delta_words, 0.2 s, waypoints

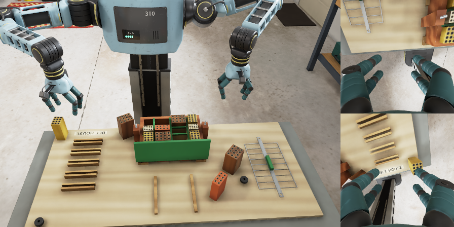R -364 644 742, 1 100 -1, -98 1 22, 67, tips 19 -42 131, 19 41 131, -19 41 131, -19 -41 131. L 236 643 821, 0 100 0, -100 0 3, 59, tips 19 38 131, 19 -38 131, -19 -38 131, -19 38 131. Base. Camera 1681, 0 67 74, 100 0 0

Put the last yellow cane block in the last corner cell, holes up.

R left 53 down 29 away 18 tipaway 1 ccw 10 open 1t500500500i500500500m500501500r500499500 L right 0 tipaway 0 open 1t500500500i500499500m500499500r500500500 B500500500
